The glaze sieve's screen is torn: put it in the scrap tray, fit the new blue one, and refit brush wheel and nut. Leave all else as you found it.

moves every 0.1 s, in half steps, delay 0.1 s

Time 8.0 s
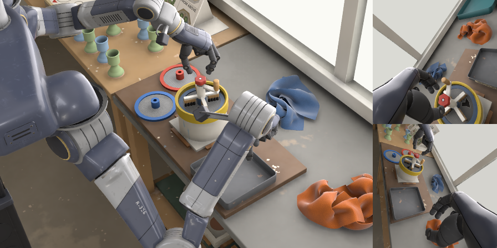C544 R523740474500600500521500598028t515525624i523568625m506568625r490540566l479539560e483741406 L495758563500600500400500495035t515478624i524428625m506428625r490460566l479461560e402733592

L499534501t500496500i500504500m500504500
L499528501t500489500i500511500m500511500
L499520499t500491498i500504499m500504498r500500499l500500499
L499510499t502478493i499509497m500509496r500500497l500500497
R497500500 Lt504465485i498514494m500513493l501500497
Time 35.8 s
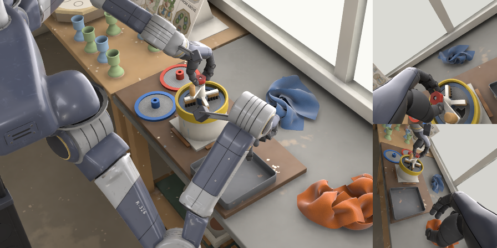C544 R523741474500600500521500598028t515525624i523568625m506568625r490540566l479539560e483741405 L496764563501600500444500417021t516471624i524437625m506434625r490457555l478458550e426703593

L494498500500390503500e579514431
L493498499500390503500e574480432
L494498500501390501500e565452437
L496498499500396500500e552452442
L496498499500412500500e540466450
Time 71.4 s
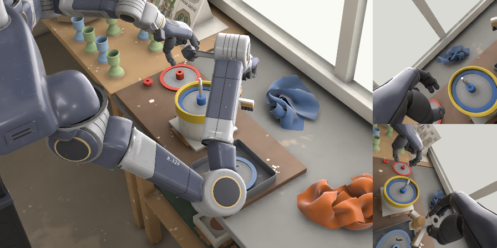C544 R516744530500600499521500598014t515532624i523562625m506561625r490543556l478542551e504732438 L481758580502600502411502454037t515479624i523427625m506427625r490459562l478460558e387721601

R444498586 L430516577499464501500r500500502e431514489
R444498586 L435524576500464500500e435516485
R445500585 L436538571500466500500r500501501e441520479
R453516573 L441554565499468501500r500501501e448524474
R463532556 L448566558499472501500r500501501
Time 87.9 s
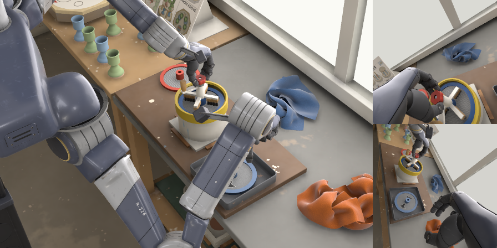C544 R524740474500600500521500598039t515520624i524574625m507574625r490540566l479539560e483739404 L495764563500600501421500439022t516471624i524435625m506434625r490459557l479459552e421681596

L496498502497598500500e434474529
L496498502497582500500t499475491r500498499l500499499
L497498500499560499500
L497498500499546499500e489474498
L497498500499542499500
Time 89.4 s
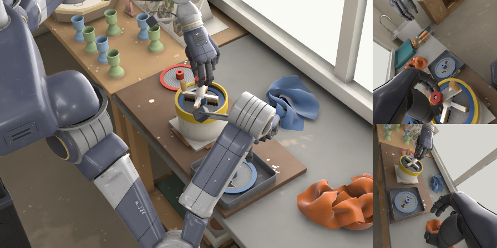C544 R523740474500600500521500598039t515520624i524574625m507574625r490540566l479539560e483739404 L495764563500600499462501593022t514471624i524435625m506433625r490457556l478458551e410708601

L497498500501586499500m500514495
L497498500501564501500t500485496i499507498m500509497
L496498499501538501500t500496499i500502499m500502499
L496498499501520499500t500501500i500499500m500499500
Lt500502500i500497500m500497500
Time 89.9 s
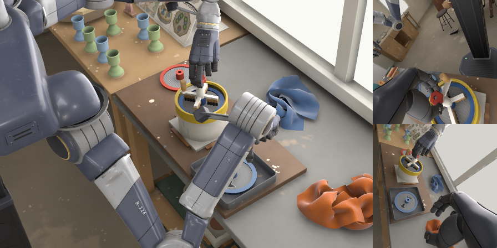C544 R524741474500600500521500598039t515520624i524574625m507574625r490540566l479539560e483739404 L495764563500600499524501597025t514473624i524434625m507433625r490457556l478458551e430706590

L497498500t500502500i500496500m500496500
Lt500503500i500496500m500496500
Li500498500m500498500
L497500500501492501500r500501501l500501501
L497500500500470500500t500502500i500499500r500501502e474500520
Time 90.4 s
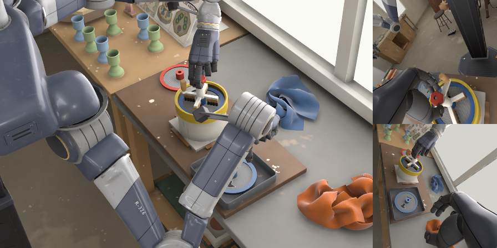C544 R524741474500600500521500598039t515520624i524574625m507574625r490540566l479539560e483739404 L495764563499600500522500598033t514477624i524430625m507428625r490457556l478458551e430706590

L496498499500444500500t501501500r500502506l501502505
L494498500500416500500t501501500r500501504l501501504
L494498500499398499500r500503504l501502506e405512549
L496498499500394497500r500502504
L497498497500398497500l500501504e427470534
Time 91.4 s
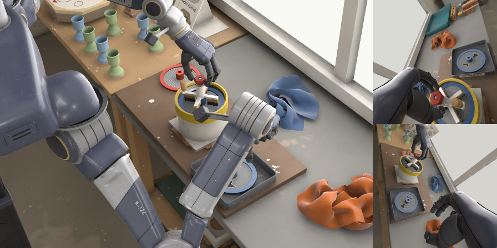C544 R524741474500600500521500598039t515520624i524574625m507574625r490540566l479539560e483739404 L495764563500600500407500536035t515478624i524428625m507428625r490460565l479461559e402696605

L500498497500440500500r500500501
L499500499500436500500
L499500499500426500500
L501498499500414497500
L503498500501404499500e573524469
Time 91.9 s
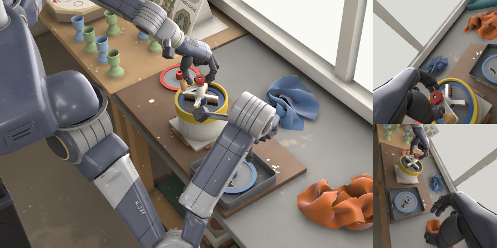C544 R523740474500600500521500598039t515520624i524574625m507574625r490540566l479539560e483739404 L495764563500600499406500465035t515478624i524428625m507428625r490460566l479461559e409698603

L500498500500396500500
L500498500500390500500e595528443
L500500500501388501500e593524436
L499500499501390501500
L496502499500390503500e576506431
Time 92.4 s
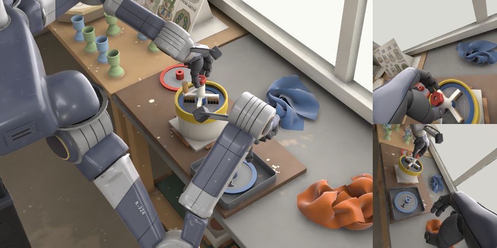C544 R524741474500600500521500598039t515520624i524574625m507574625r490540566l479539560e483739404 L496764563502600500471501404035t515478624i524428625m507428625r490460566l479461559e428703592

L494502500500390503500e570466434
L496500502500390503500i500499500e565448434
L496498502500402500500t500496500i500508500m500505500e547452445
L497496500499424499500i500509500e532468459
L497496500499450499500t500496500i500504500m500505500e520480472
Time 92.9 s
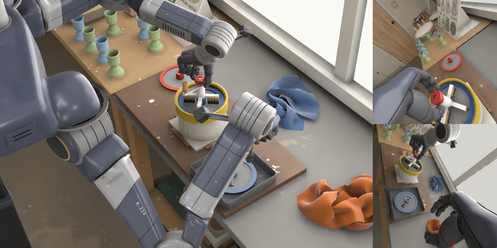C544 R524741474500600500521500598039t515520624i524574625m507574625r490540566l479539560e483739404 L496764563500600501567501426028t515475624i524433625m507431625r490460566l479461559e446695573

L496498499500472500500t500496500i500498500m499500500
hold
L496500499499506501500t501495499i499505500m500504499r500500499
L497500500500538500500t501485496i499511498m500510497r500500497l500499498
L499498501499578499500t502475491i498516496m500514495l501500497e482474529
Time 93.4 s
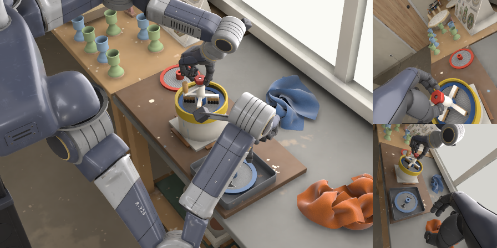C544 R524741474500600500521500598039t515520624i524574625m507574625r490540566l479539560e483739404 L496764563500600501568501426024t516472624i524432626m506433625r490460565l478461559e447694572

L499498501499602499500t502474491i498515495r500500497l501499497
L496498502500608500500t502473490i498516495m500513495r500500497l501499498e464460546
L496498502500608500500r500500497l501500498
L497498500500608500500r500500497l500500498
L497498500500608500500m499513495r500500497l500500498
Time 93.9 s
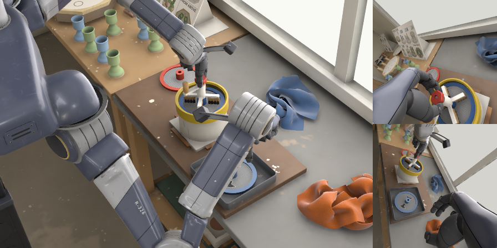C544 R523741474500600500521500598039t515520624i524574625m507574625r490540566l479539560e483739404 L496764563500600500474500404022t515472624i525434625m507434625r490460560l479460555e435684586

L497498500500608500500e425474556
L497498500499610499500t503473490r500499498l500499498e415470553
L496498499499610499500e417474544
L496498499500594500500
L496500499500572500500r499499498l500499498e460478515
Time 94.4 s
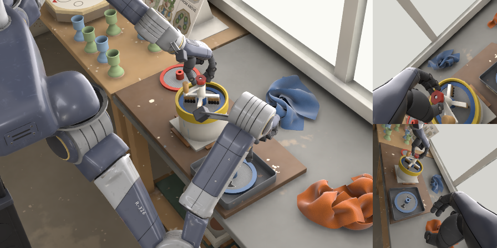C544 R524740474500600500521500598039t515520624i524574625m507574625r490540566l479539560e483739404 L495764563500600500405500470022t515471624i525434625m506434625r490459558l479459552e415677599

L497500500497560500500
L497500500497556500500
L497498500499550499500t503474490r500498499
L497498500500544500500e486516509
L500500500500540500500e476560524
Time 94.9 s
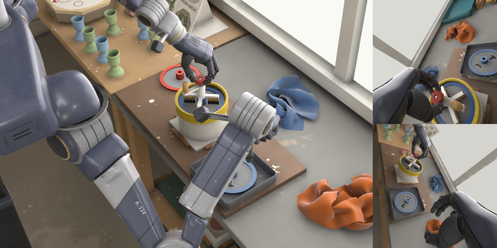C544 R524741474500600500521500598039t515520624i524574625m507574625r490540566l479539560e483739404 L495764563500600500402500521022t515471624i525434625m505434625r490457556l478458551e409673600

L499498499499540501500e469590529
L497498500499542501500e476602521
L497500500500552500500e479612511
L499498499500568500500t502475491i496515495e500622494
L497498500500580500500e524610479
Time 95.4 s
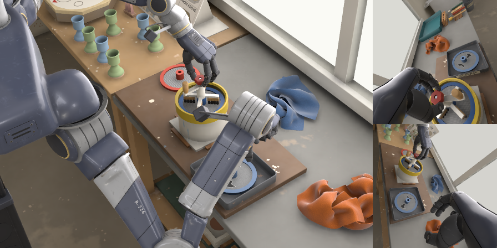C544 R523741474500600500521500598039t515520624i524574625m507574625r490540566l479539560e483739404 L495764563500600500423500564022t516471624i525434625m505434625r490457556l478458551e404701604

L497500500500592500500
L497500500501602501500
L497500500501608501500
L497500500500606500500t502478492i498513496m500511496
L496498499500576500500t500491498i499506499m500505499e578480452
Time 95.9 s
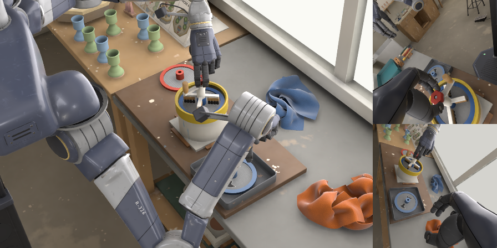C544 R524741474500600500521500598039t515520624i524574625m507574625r490540566l479539560e483739404 L496764563500600499507501600022t516471624i524434625m505435625r490457556l478458551e426709592

L496498499500538500500t500501500i500499500m500499500
L494498500503510500500t499501500i500498500m500497500
L494500500503490500500t500502500i500497500m500496500
L496500502500456500500t500503500i500496500m500496500
L497500503500416500500t500504500m501495500r500502504l500501503e422518548
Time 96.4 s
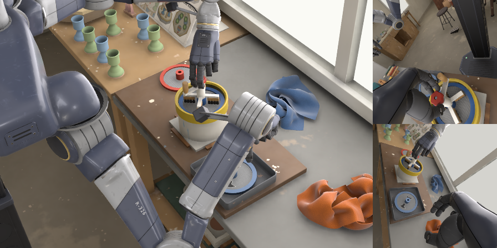C544 R524741474500600500521500598039t515520624i524574625m507574625r490540566l479539560e483739404 L496764563499600499508501600030t516476624i525431626m505431625r490457556l478458551e426708592

L494500503501396499500t499504500m501497500r500501503
L494498500501392499500t499502500i499499500r500502507l501502506e403508545
L496496499499400499500r500500504l500501504e421492534
L499498499499412499500r500501503l500500503
L499498499500420497500r500500502l500500502e461462519
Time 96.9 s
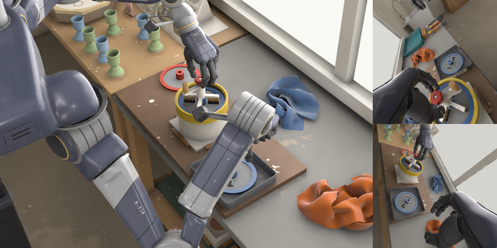C544 R523740474500600500521500598039t515520624i524574625m507574625r490540566l479539560e483739404 L495764563499600500430499572035t515479624i524428626m506428625r490459562l478460557e406709602

L499498499500426497500r500500502
L497498497499432499500r500500502e492472506
L497500497499434499500r500500502l500500501
L497500497500430500500
L499498499500426500500
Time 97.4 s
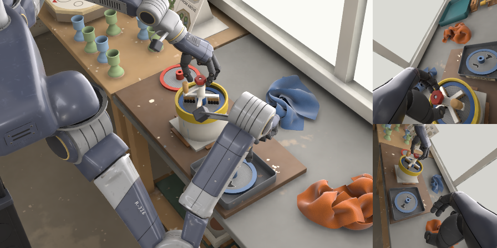C544 R523740474500600500521500598039t515520624i524574625m507574625r490540566l479539560e483739404 L495765563500600500401500512035t515479624i524428626m506428625r490459565l478460558e401701605

L500498500500424500500
L500498500500412500500l501501501
L500498500500398500500e582524463
L499498499501392499500
L499500499501390501500e597524440
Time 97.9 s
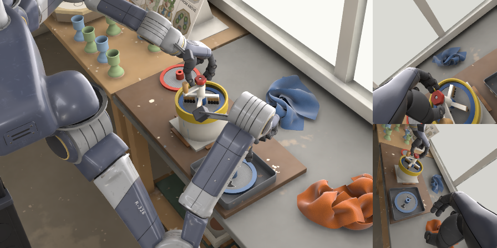C544 R523740474500600500521500598039t515520624i524574625m507574625r490540566l479539560e483739404 L495764563501600499424500435035t515479624i524428626m506428625r490459566l479461560e413706600

L499500499500388503500
L499500499500388503500e584518428
L496502499500390503500e579480434
L493502499500390503500t500497500i500503500m500503500e569452441
L494498500501390501500t500495500i500506500m500505500e559444443
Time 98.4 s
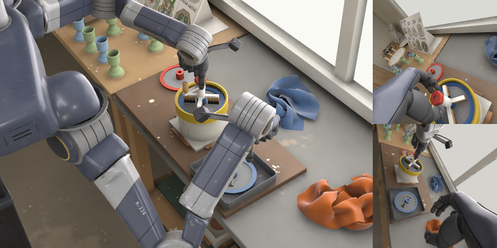C544 R524741474500600500521500598039t515520624i524574625m507574625r490540566l479539560e483739404 L496765563500600500529500404034t515478624i524429626m506428625r490459566l479461560e440706580

L497498500500394500500t500495500m500505500e550448445
L499496501500424500500t500496500i500506500m500505500e535466459
L497496500500462500500t500501500i500502500m500502500
Lt501491498i499505498m500504498l500500499e508494491
Lt503480494i499510497m500508496r500500497l500500497
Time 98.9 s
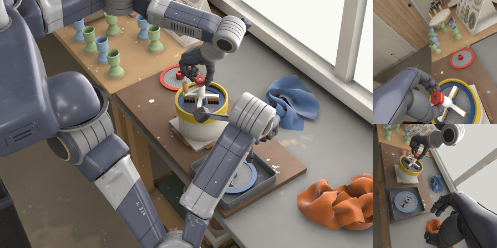C544 R524741474500600500521500598039t515520624i524574625m507574625r490540566l479539560e483739404 L496764563500600501577501436026t514475624i524434626m506434625r490459566l479461560e447698572

L497498500500500500500t504471490i498514495m500512495l501500497
Lr500500497
L496498502500502500500i498515495m500512495r500500497l501499497
L496498502499522499500e500480506
L496498502499548499500r500500497
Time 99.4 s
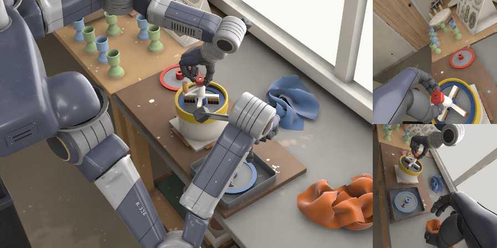C544 R524741474500600500521500598039t515520624i524574625m507574625r490540566l479539560e483740404 L496764563500600501572501431022t515472624i525435625m506435625r490459561l479460555e447696572

L499498501500574500500i497515495r500500497l500500498e483466528
L499498501500596500500
L497498500500608500500r500499497l500500498e464460546
L497498500500608500500
L497498500500608500500
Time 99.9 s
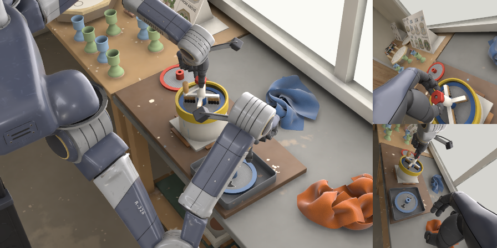C544 R523740474500600500521500598039t515520624i524574625m507574625r490540566l479539560e482739404 L495765563500600501492501400022t515472624i524435625m506435624r490459557l479460552e438687584

L497498500499608499500t503473490r499499499l500499499
L497498500499608499500e421474558
L497498500500610500500
L497498497500606500500e419472542
L497498497500598500500
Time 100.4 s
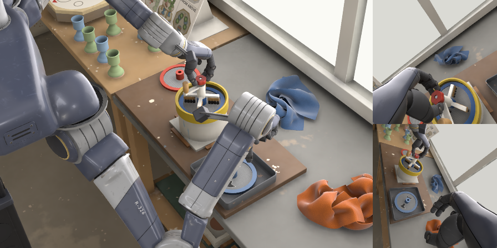C544 R524740474500600500521500598039t515520624i524574625m507574625r490540566l479539560e483739404 L495765563500600500410500456022t516472624i524434625m506435624r490458556l478459551e417679598

L497498497499582499500e454470515
L497498497497562500500
L497498497497548500500
L497498497499542499500
L499498499499540499500
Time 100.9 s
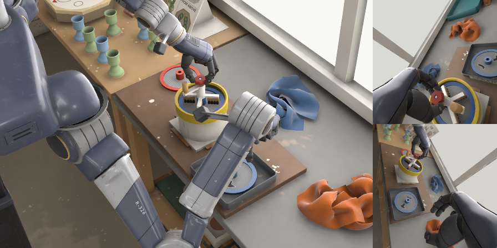C544 R524741474500600500521500598039t515520624i524574625m507574625r490540566l479539560e483739404 L495765563500600500401500514022t516472624i524434625m506435624r490458556l478459551e410673600

L499498499500544500500e477564522
L499498499500550500500e465610530
L497498500500554500500e471620520
L496498499500556500500e489612503
L497498497500564500500e511608488
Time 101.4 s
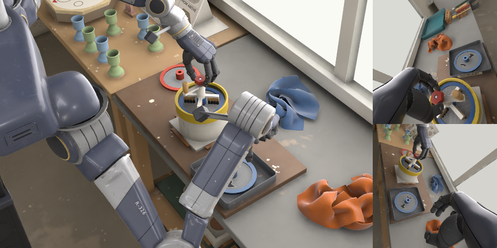C544 R523741474500600500521500598039t515520624i524574625m507574625r490540566l479539560e483740404 L496765563500600499415500553022t516472624i524434625m506435624r490458556l478459551e404692605

L497500500500582500500
L497500500500596500500
L496500499501606501500
L496500499503604500500
L496498499500586500500e585482450
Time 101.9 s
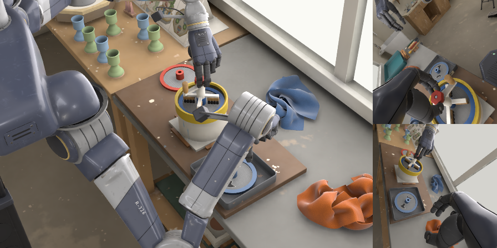C544 R524741474500600500521500598039t515520624i524574625m507574625r490540566l479539560e483739404 L496765563499600499483501599022t516472624i524434625m506435624r490458556l478459551e416709598

L496498499500564500500t502482495i498511497m499507498l500499500
L494498500503540500500t500496499i500502499m500502499l500499500
L494498500503518500500t500501500i500499500m500499500l500501500
L494498500501500501500t500502500i500497500m501497500l500501500
L496498502501484501500t500502500i500496500m500496500
